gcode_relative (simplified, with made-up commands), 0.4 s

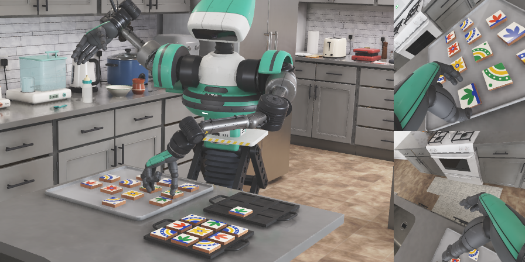R 415 -318 419, 77 23 -59, 4 -95 -31, 96, tips 15 -12 123, 21 106 124, 4 106 125, -13 107 122, -28 104 102. L 578 30 49, 0 0 -100, 9 100 0, 58, tips 15 -10 124, 23 -83 125, 6 -83 125, -10 -40 66, -21 -39 60. Base. Camera 2230 836 632, -90 -38 -21, -39 92 3

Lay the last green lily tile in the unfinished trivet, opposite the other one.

T2 G91 G1 X-0.6 Y-1.2 Z0.7 A-0.3 B0.0 C21.8 S57.9
